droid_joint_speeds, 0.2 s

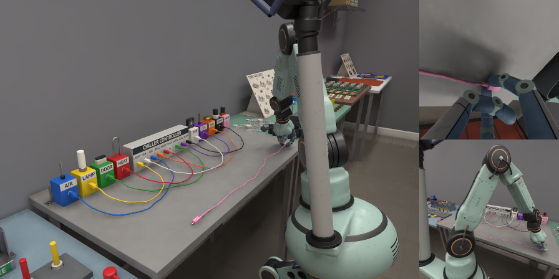R joints 51 14 125 -27 15 65, 229 -403 833, 2 -42 -91, 2 -91 42, 19, tips 0 28 102, 12 1 143, -12 1 143. Torso joints 149. Base. Camera -253 933 1354, 53 -77 -34, -82 -57 1

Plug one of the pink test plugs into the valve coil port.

[0.00, 0.00, 0.00, 0.00, 0.00, 0.00, 0.90, 0.000, 0.000, 0.000, -0.008, 0.006, -0.007, 0.012, 0.012, -0.008, 0.000, 0.000, 0.000, 0.00]
